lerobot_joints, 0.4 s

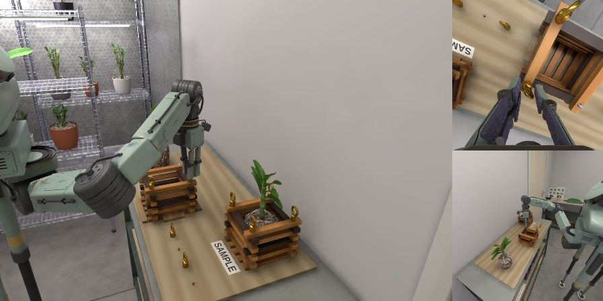R joints 64 108 -65 104 115 -109 -156, 650 -63 985, 0 0 -100, -41 91 0, 23. Torso joints 556. Base. Camera 396 -921 1454, 37 84 -41, 92 -39 2
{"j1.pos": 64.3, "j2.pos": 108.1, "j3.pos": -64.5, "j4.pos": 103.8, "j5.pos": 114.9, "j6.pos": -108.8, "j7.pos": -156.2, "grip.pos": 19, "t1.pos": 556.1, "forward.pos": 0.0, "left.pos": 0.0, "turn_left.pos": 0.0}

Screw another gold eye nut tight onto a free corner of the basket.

{"j1.pos": 66.9, "j2.pos": 113.3, "j3.pos": -68.2, "j4.pos": 104.0, "j5.pos": 118.7, "j6.pos": -103.5, "j7.pos": -124.8, "grip.pos": 0, "t1.pos": 556.5, "forward.pos": -0.1, "left.pos": 0.0, "turn_left.pos": 0.0}
